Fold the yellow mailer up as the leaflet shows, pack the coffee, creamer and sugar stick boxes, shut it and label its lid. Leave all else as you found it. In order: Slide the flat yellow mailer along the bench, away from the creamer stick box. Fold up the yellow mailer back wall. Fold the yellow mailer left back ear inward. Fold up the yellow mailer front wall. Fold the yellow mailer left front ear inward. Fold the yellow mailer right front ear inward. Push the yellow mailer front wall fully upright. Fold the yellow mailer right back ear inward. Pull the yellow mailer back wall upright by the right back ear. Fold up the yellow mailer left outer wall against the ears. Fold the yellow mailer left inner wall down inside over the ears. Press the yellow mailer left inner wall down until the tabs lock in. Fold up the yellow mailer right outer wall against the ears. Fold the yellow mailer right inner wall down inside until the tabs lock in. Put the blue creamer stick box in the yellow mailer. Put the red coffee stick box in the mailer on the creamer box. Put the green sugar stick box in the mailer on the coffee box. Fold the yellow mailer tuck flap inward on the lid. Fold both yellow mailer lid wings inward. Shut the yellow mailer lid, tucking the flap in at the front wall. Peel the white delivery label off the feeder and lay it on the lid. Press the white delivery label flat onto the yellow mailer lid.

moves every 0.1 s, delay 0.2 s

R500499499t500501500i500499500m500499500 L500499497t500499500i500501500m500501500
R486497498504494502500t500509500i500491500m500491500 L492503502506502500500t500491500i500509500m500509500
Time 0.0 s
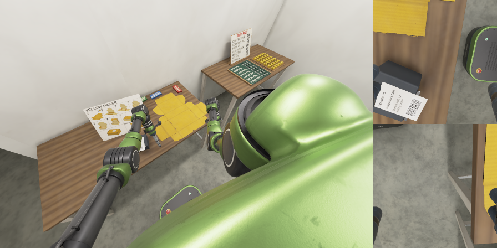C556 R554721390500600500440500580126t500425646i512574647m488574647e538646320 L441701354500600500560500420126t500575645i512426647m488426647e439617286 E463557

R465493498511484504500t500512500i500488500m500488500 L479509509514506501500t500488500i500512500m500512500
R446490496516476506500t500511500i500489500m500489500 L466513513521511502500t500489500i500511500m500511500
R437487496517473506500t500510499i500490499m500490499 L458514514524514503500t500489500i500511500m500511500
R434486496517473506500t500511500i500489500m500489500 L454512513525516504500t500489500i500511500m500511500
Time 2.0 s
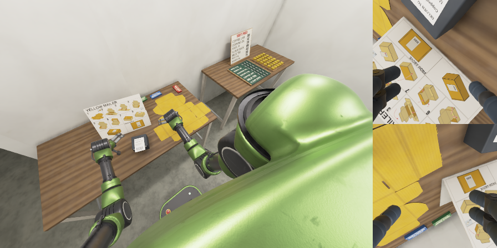C556 R455702390442576529422459452083t500449645i512549647m488549647e525654293 L376701346500568573437557447083t500551646i512451647m488451647e430650241 E463557

R470492499506488503500
L496497492
hold
hold
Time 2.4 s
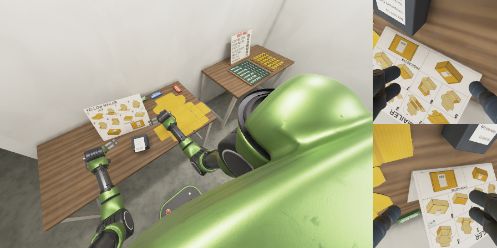C556 R439698389433570524436462433083t500449645i512549647m488549647e520653297 L369698336497570571419540457083t500551646i512451647m488451647e433653233 E463557

hold
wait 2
R501499499 L501499499
hold
hold
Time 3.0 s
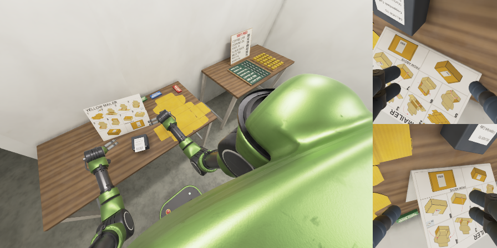C556 R439698389433570524437462432083t500449645i512549647m488549647e520653297 L369698336496570571419540457083t500551646i512451647m488451647e433653232 E463557

R501499499
B501495500
B502487500
B504477500
B506469500
B507461499
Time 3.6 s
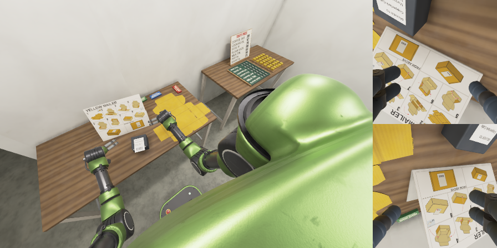C556 R440698390433570524437463432083t500449645i512549647m488549647e522653298 L370698337497570571419540457083t500551646i512451647m488451647e435653233 E463557

B508454499
B509447499
B510442500
B510439500
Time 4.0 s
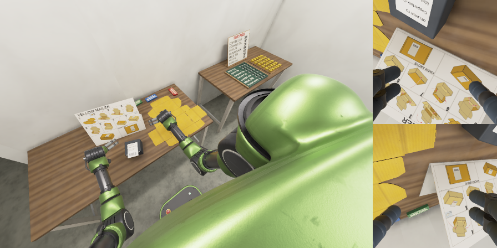C556 R440698390433570524437462432083t500449645i512549647m488549647e521653297 L369698337497570571419540457083t500551646i512451647m488451647e434653233 E463557

B511436499
B511433499
B512432499
B512433499
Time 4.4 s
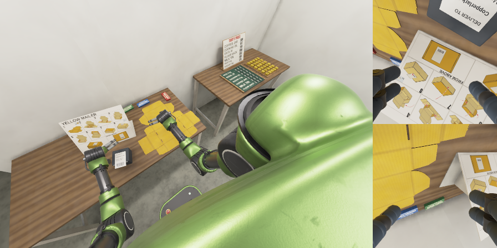C556 R439698389433570524437462432083t500449645i512549647m488549647e520653297 L369698336496570571419540457083t500551646i512451647m488451647e434653232 E463557

B512435499
B511438500
B510442500
B509446499
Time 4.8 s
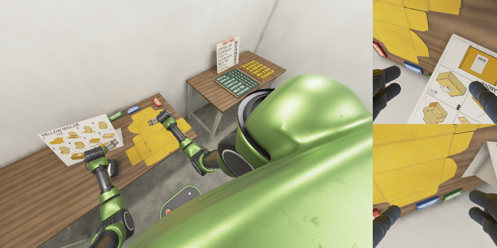C556 R439698389432570524437462432083t500449645i512549647m488549647e520653296 L369698336496570571419540457083t500551646i512451647m488451647e433653231 E463557

B508452499
B507459499
B506467500
B504475500
